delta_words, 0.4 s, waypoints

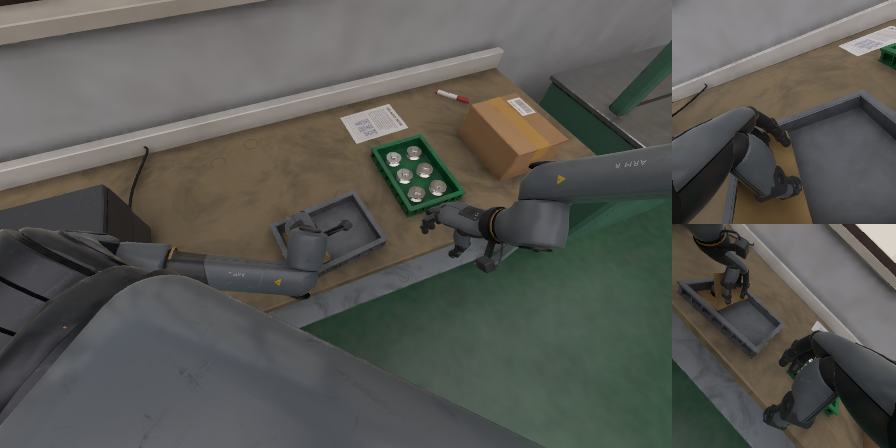R 237 575 302, -1 100 1, -56 -1 83, 60, tips 17 8 124, 27 85 125, 6 85 125, -16 85 121. L -59 677 369, 23 96 16, 58 0 -82, 28, tips 17 -16 124, 26 -77 125, 6 -44 75, -13 -41 67. Camera 1543, 0 86 51, 100 0 0

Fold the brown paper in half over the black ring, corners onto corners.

R right 0 close 1t500500500i500500500m500500500r500500500 L left 10 down 2 near 6 tipaway 1 tipright 3 close 1t500499500i500500500m500500500r500500500
